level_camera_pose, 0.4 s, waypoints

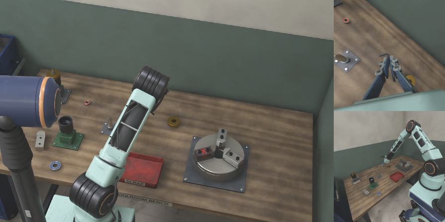R -48 1494 1467, -9 81 58, 72 -35 60, 6. Base. Camera 1592, 2 72 69, 100 -3 0
R488873617491581558572465560006 B500500500

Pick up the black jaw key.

R505863599519576562518436574005
